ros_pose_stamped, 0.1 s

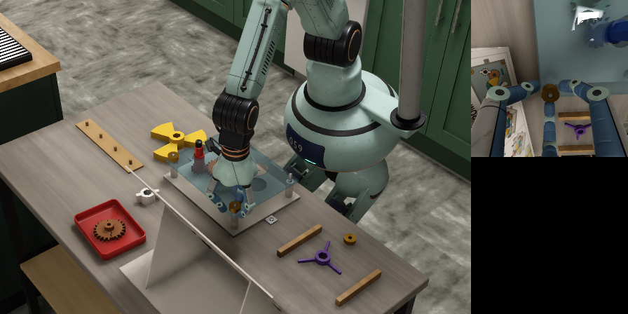R 426 171 67, -1 0 -100, -85 53 1, 33, tips 0 -25 146, 22 12 146, -21 12 147. Base. Camera 1171 1030 1115, -51 -59 -63, -77 64 2
pose: {position: {x: 0.4260, y: 0.1711, z: 0.0669}, orientation: {x: 0.484, y: -0.875, z: -0.003, w: 0.004}}
gripper: {position: 0.0335}
thumb: {thumb_x: 0.0000, thumb_y: -0.0246, thumb_z: 0.1462}
index: {index_x: 0.0216, index_y: 0.0124, index_z: 0.1465}
middle: {middle_x: -0.0213, middle_y: 0.0124, middle_z: 0.1466}
base: {forward: 0.0000, left: 0.0000, turn_left: 0.000}

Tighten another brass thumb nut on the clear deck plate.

pose: {position: {x: 0.4260, y: 0.1711, z: 0.0669}, orientation: {x: 0.688, y: -0.726, z: -0.004, w: 0.001}}
gripper: {position: 0.0268}
thumb: {thumb_x: 0.0000, thumb_y: -0.0226, thumb_z: 0.1462}
index: {index_x: 0.0196, index_y: 0.0114, index_z: 0.1455}
middle: {middle_x: -0.0193, middle_y: 0.0114, middle_z: 0.1456}
base: {forward: -0.0001, left: -0.0001, turn_left: 0.000}
